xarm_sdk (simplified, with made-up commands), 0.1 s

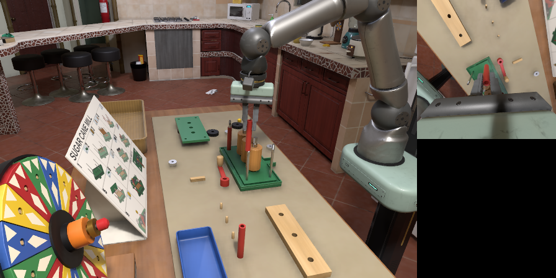R 561 58 242, 0 1 -100, 92 -38 0, 14. Base. Camera 848 803 592, -20 -87 -45, -98 22 1
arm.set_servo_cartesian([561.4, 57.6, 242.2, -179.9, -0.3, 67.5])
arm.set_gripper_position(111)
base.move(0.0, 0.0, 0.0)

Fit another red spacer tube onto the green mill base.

arm.set_servo_cartesian([548.1, 30.4, 253.4, -179.8, -0.1, 67.5])
arm.set_gripper_position(3)
